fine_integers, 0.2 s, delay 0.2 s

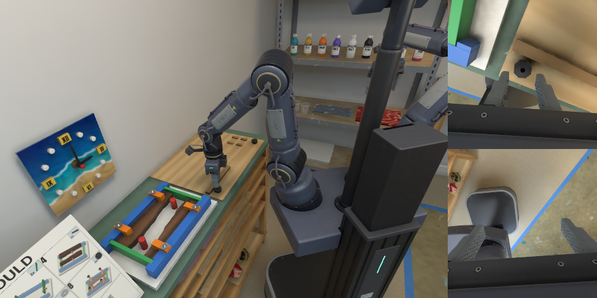R 312 -317 1136, 0 0 -100, 0 -100 0, 110. L 175 430 929, 0 0 -100, 94 -33 0, 38. Base. Camera -591 507 1591, 82 -12 -56, -20 -98 -7
31196,-31742,113553,-31411,3,20,11000,17515,43044,92858,-25642,-18144,23,3770,0,0,0

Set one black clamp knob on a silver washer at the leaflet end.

31206,-31746,113550,-31412,4,14,11000,17380,43094,89728,-25643,-18145,47,3770,3,-1,-4
